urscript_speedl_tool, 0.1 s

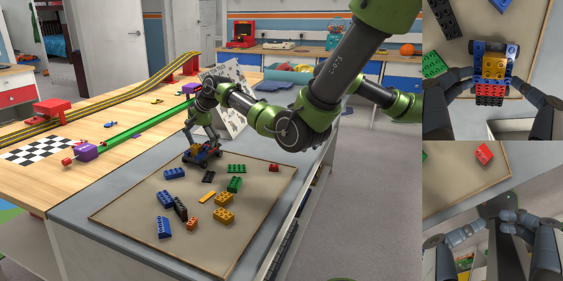R 277 415 828, 0 100 0, 77 0 64, 21, tips 0 -19 130, 12 18 131, -12 18 131. L -49 470 987, -1 100 0, -83 -1 56, 58, tips 0 38 138, 12 -37 139, -12 -37 139. Base. Camera 533, -1 41 91, 100 3 0

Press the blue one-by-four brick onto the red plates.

speedl(in_tool([0.000, 0.000, 0.000, 0.00, 0.00, 0.00]), a=5) # right
rq_move(213) # right
set_thumb([0.000, 0.000, 0.000]) # right
set_index([0.000, 0.000, 0.000]) # right
set_middle([0.000, 0.000, 0.000]) # right
speedl(in_tool([-0.001, 0.001, 0.006, 0.00, 0.00, 0.00]), a=5) # left
rq_move(167) # left
set_thumb([0.000, 0.000, 0.000]) # left
set_index([0.000, 0.000, 0.000]) # left
set_middle([0.000, 0.000, 0.000]) # left
set_base([0.000, 0.000, 0.00])
